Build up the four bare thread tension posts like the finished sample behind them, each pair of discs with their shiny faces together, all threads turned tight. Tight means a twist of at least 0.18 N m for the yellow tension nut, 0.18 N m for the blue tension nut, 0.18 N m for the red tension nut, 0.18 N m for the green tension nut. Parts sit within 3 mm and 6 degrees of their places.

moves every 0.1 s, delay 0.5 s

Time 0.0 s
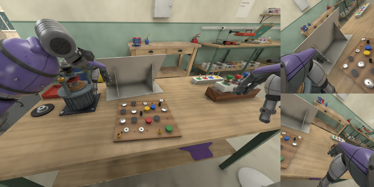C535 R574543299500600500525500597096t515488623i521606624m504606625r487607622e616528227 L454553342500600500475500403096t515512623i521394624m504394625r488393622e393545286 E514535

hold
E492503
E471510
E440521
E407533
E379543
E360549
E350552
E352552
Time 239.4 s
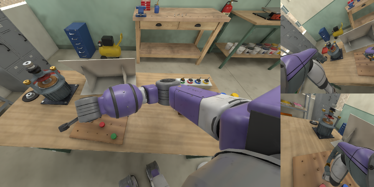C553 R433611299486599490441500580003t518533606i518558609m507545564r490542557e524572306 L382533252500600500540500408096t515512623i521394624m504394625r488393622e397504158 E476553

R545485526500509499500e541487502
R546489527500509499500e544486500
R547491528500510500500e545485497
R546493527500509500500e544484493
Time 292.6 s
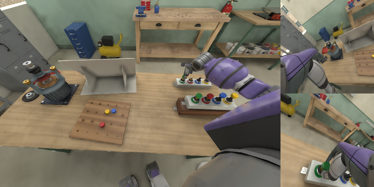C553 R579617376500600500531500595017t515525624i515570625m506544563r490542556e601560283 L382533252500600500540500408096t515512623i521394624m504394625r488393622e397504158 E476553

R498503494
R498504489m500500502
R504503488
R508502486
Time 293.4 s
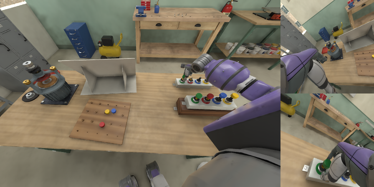C553 R578617373500600500531500595026t515520624i515578626m506544574r490540566e603560282 L382533252500600500540500408096t515512623i521394624m504394625r488393622e397504158 E476553

R484501492i502488499
R480502497i502489499
R480503505i502496500
R486502511i501502501
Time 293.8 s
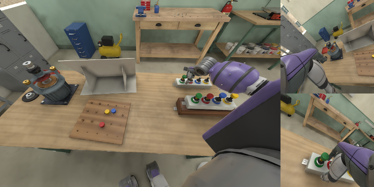C553 R581618367500600500531500595027t515520624i513580626m506544574r490540566e607555278 L382533252500600500540500408096t515512623i521394624m504394625r488393622e397504158 E476553

R493500514i500505501
R499500514i500506501
R505500514i499507501
R510501512i499507500
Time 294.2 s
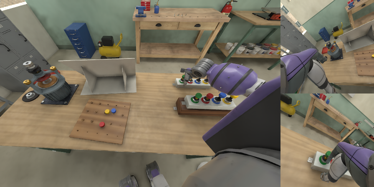C553 R575618365500600501532499595020t515519624i515566624m506543574r490540566e607556277 L382533252500600500540500408096t515512623i521394624m504394625r488393622e397504158 E476553

R515501507i499506500
R518500501i498507500
R519500494i497505500
R515501489i497498500
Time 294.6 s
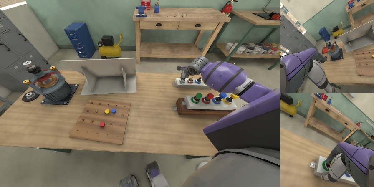C553 R572618371500600500531500595022t515520624i516569625m506544574r490540566e603561281 L382533252500600500540500408096t515512623i521394624m504394625r488393622e397504158 E476553

R509501485i498494500
R501500484i500492500
R495500486i501492499
R489501488i502491499
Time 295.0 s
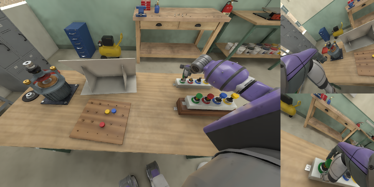C553 R578618373500600500531500595027t515520624i516580626m506544574r490540566e603560281 L382533252500600500540500408096t515512623i521394624m504394625r488393622e397504157 E476553

R484501492i502490499
R480501497i502490500
R478502504i502492500
R484504511i501500501
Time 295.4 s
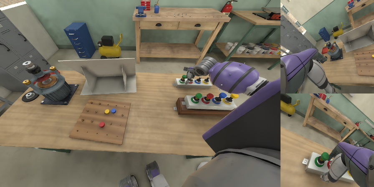C553 R581618367500600500531500595028t515519624i513580626m506544574r490540566e607556278 L382533252500600500540500408096t515512623i521394624m504394625r488393622e397504158 E476553

R492503514i501504501
R499500515i500505501
R505500514i499506501
R510500512i499508500
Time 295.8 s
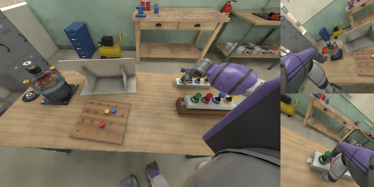C553 R575617365500600501532499595021t515519624i515568624m506544574r490540566e607556277 L382533252500600500540500408096t515512623i521394624m504394625r488393622e397504158 E476553

R514500507
R518500502i498508500
R520501495
R515501491
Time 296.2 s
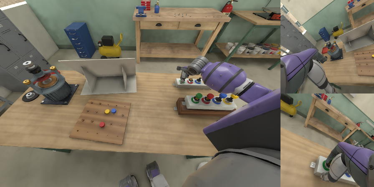C553 R572618370500600500531500595022t515520624i516569625m506544574r490540566e602561281 L382533252500600500540500408096t515512623i521394624m504394625r488393622e397504158 E476553

R507500493i498495500
Ri499493500
R499500499i500493500
Ri501493500
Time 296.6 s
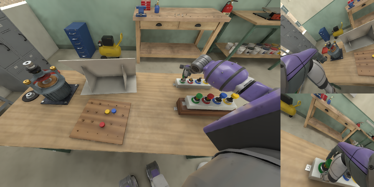C553 R578618373500600500531500595027t515520624i516580625m506544574r490540566e602561281 L382533252500600500540500408096t515512623i521394624m504394625r488393622e397504157 E476553

R500500497i501492500
R500501491i501491499
R499501486i501490499
R494500485i502489499
